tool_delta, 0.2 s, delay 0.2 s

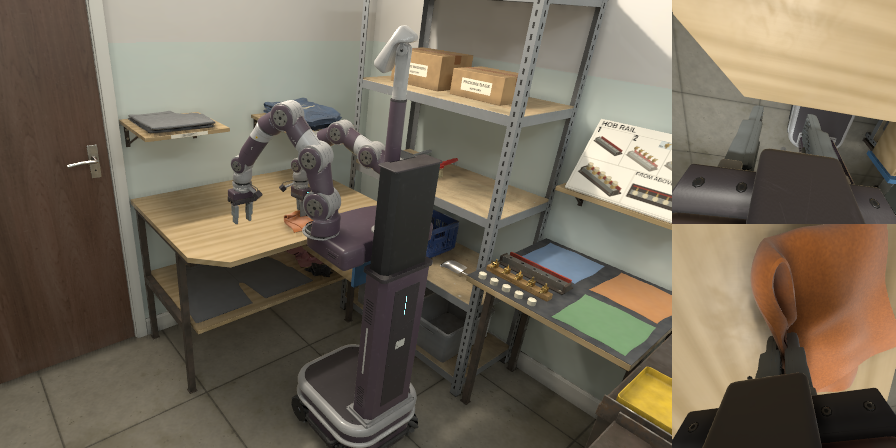R -100 908 1995, 7 99 -8, 62 -11 -77, 9. L -309 794 1664, -3 100 4, 78 0 62, 45. Base. Camera 1744, 3 43 90, 100 -6 0

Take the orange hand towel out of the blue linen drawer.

R499499503498500500496 L500500500500500500500
